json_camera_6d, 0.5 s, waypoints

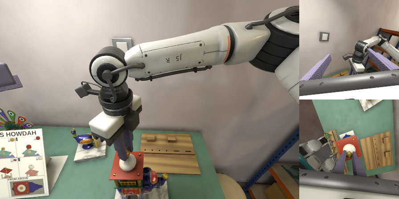R -70 154 376, 0 83 56, 45 -50 74, 21. L -216 -29 191, 71 -34 62, 67 5 -74, 128. Base. Camera 633, 0 -83 -56
{"right": {"position": [-0.070, 0.154, 0.376], "rotation": [-0.893, -0.253, 0.373, 0.451, -0.502, 0.738], "gripper": 0.021}, "left": {"position": [-0.216, -0.029, 0.191], "rotation": [-0.221, -0.940, -0.261, 0.674, 0.047, -0.738], "gripper": 0.128}, "base": [0.000, 0.000, 0.000]}

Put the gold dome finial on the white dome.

{"right": {"position": [-0.072, 0.164, 0.383], "rotation": [-0.891, -0.257, 0.374, 0.454, -0.502, 0.736], "gripper": 0.000}, "left": {"position": [-0.216, -0.029, 0.191], "rotation": [-0.221, -0.940, -0.261, 0.674, 0.046, -0.738], "gripper": 0.128}, "base": [0.000, 0.000, 0.000]}
